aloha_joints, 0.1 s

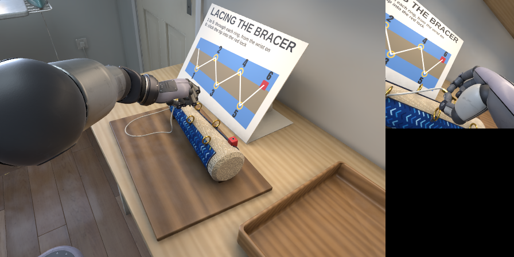R joints 139 44 38 122 40 66 -54, 564 -169 145, 51 1 -86, 76 -48 44, 0, tips 15 35 89, 15 49 91, 6 37 57, -8 35 50. Torso joints 656. Base. Camera 208 -573 509, 52 57 -63, 74 -67 1
[2.424, 0.767, 0.659, 2.130, 0.702, 1.154, -0.939, 0.00, 0.015, 0.035, 0.089, 0.015, 0.049, 0.091, 0.006, 0.037, 0.057, -0.008, 0.035, 0.050, 0.656, 0.000, 0.000, 0.000]

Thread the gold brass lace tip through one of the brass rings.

[2.575, 0.824, 0.612, 2.137, 0.884, 1.129, -1.181, 0.01, 0.016, 0.036, 0.088, 0.016, 0.047, 0.090, 0.006, 0.037, 0.057, -0.008, 0.035, 0.050, 0.656, 0.000, 0.000, 0.000]
